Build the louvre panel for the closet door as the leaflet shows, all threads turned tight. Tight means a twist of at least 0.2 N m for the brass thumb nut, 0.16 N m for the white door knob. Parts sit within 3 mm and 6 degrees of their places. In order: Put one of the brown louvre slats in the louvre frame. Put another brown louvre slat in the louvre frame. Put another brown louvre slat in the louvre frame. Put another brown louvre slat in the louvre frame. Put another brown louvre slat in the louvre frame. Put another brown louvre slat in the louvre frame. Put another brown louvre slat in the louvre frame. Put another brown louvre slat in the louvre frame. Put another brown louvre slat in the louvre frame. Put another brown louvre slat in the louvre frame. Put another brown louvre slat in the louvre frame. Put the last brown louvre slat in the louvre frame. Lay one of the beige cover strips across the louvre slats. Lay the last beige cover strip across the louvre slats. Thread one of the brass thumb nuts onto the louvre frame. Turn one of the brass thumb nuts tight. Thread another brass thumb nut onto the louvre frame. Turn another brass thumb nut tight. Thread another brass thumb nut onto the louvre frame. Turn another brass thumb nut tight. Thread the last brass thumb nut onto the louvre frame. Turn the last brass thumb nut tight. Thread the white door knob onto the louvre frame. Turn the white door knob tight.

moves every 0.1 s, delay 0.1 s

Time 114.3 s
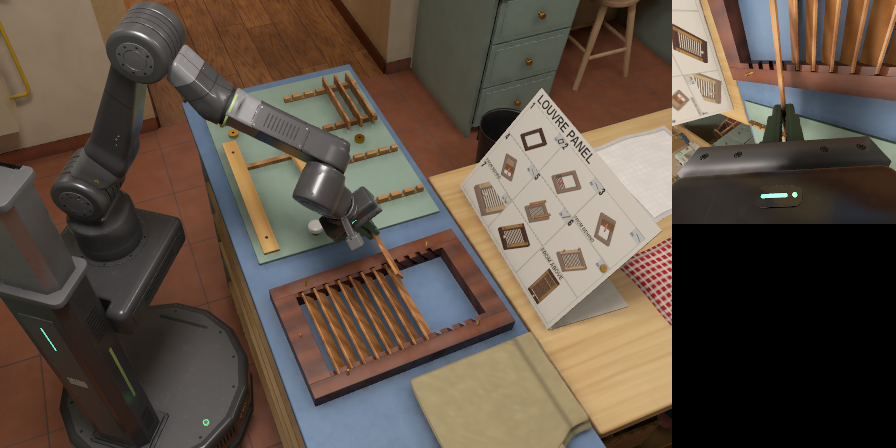C550 R520752456548584527423555468005e423646470

R512500451503500494500
R513503456502500494500
R516511471501500496500
R518517487501500498500
R518520500
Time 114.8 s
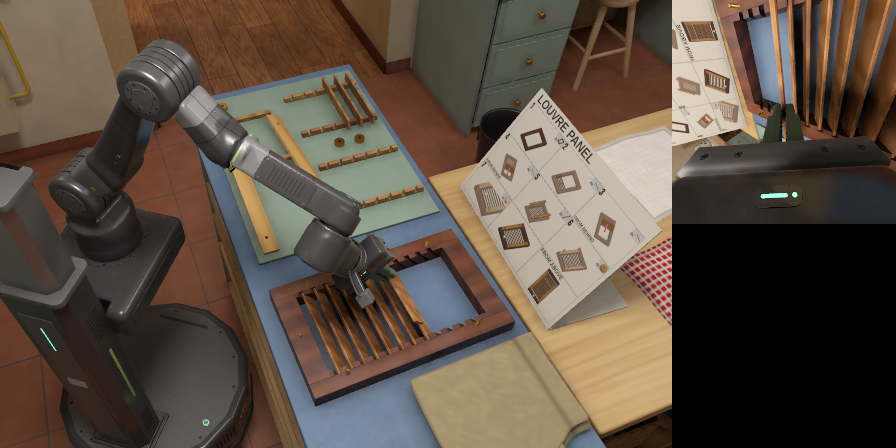C550 R527754432556577531429563470005e430653455

R514517505500500499500
R508510505
hold
R499499502
hold
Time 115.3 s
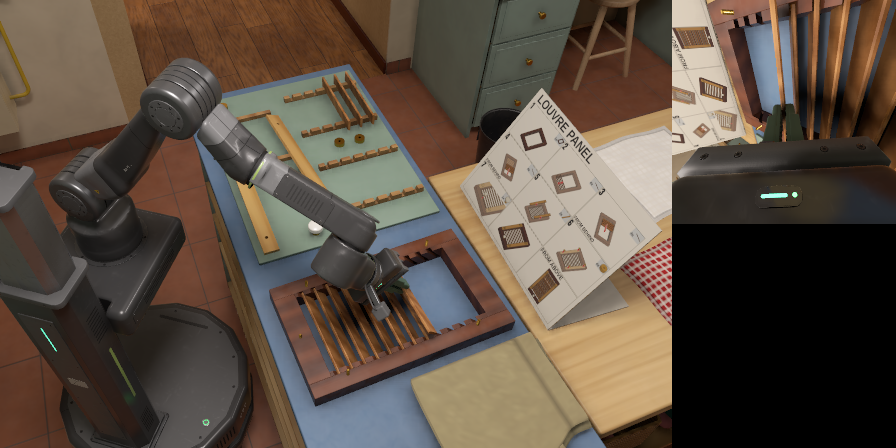C550 R534761432556576531429564471005e436659453

hold
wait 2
R500499502
hold
R499500502
hold
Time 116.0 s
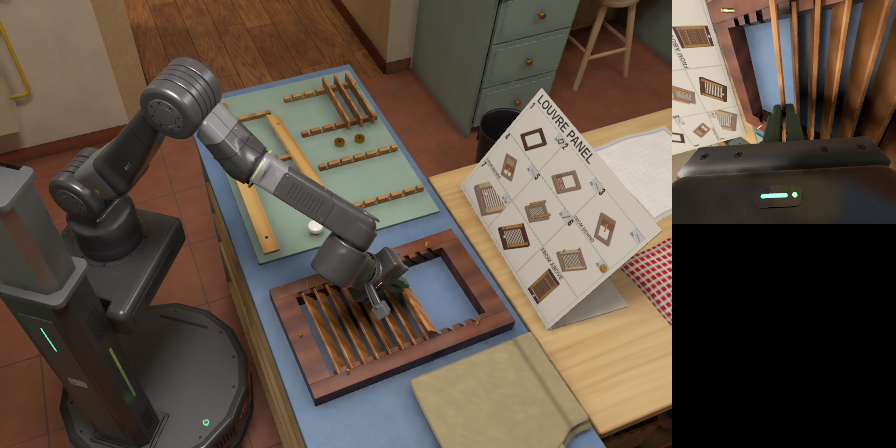C550 R534761433556576531429564471005e436659454

hold
R500500501
R502502501
R503503502
R502504502
R502503501
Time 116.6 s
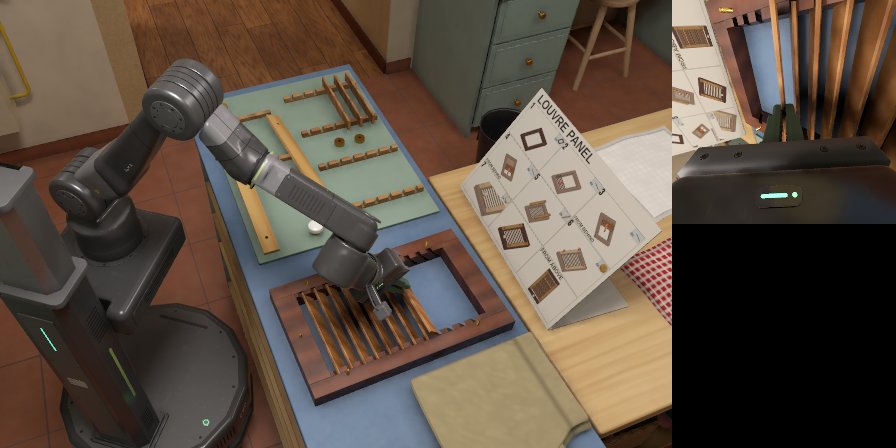C550 R535762433556576531429564471005e437660454

R503503500
R503503500499500500500
R503503501498501499500
R503503503498502499500
R502504503498502499500
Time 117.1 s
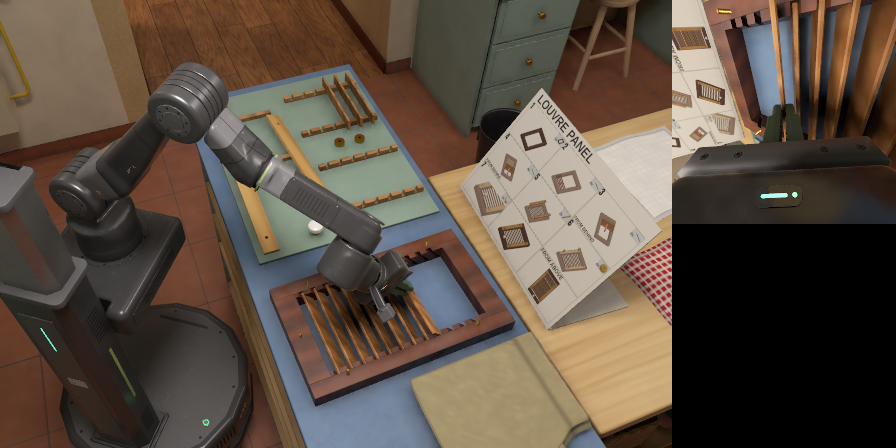C550 R536765433557576530429564470005e439661454

R502504503498502499500
R502503503498501499500
R502503503
R502504502499501500500
R503504502
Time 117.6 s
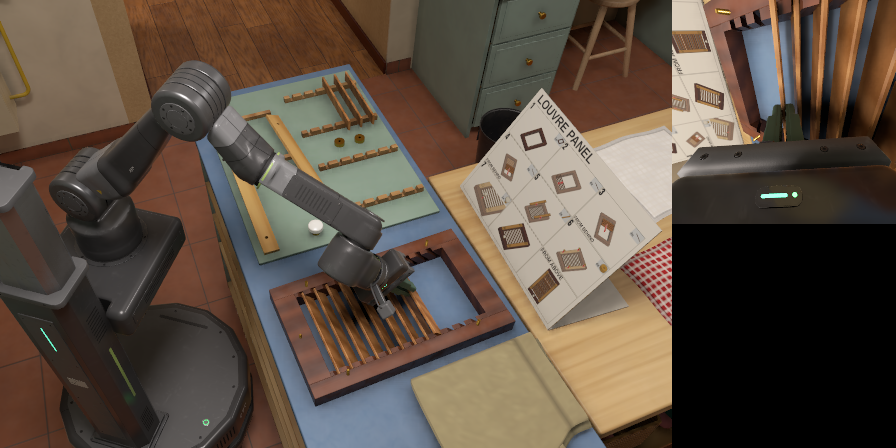C550 R538767434559577526430564470005e440662455

R502504503
R502503503
R502503503
R503504502
R503504502
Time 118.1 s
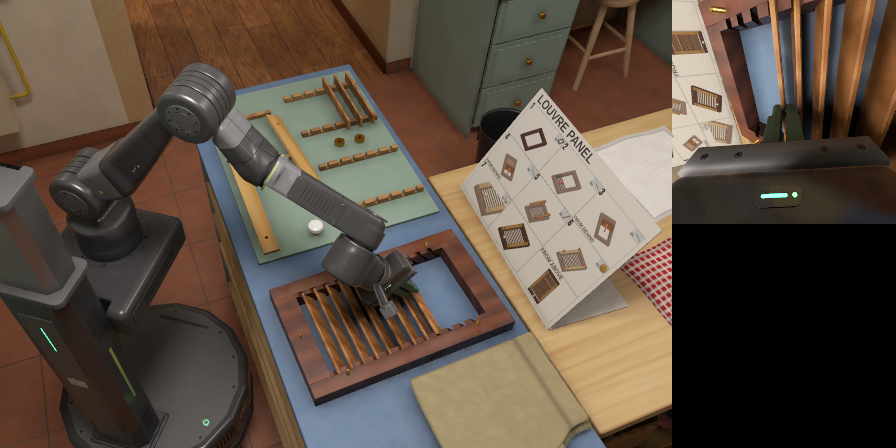C550 R540769435559577525429564470005e442663456

R503504502
R502502502500500500510
R500501502500500500506
hold
R499499501
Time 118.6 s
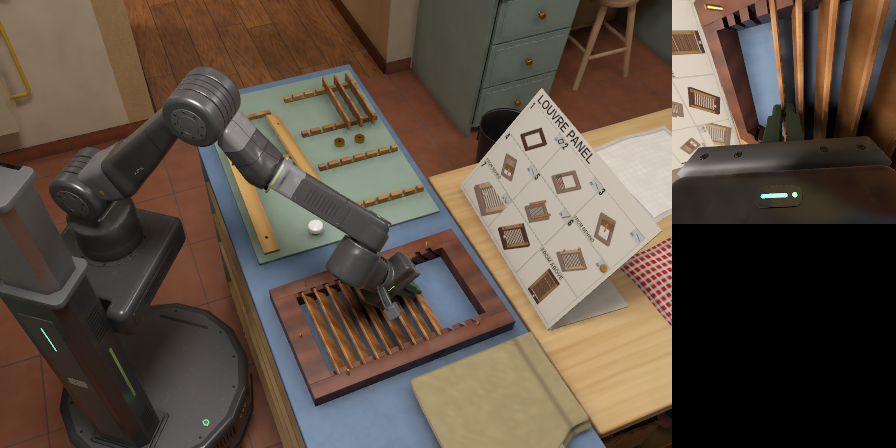C550 R541771436559577525429564470005e443665456

hold
hold
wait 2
R489486497
R479473494499500500511
R472466497
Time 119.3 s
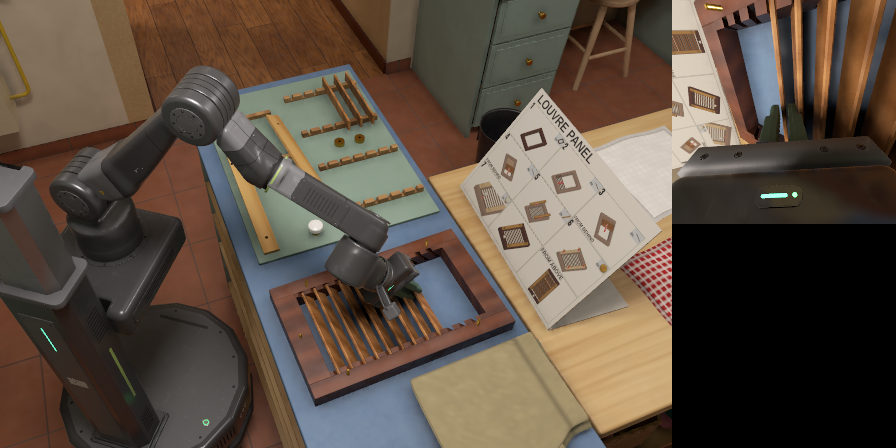C550 R540769435559577525429564470011e442663456

R472469506499500502500
R478480525499500504500
R484492544498500505500
R487498554497500506500
R488499555497500507500
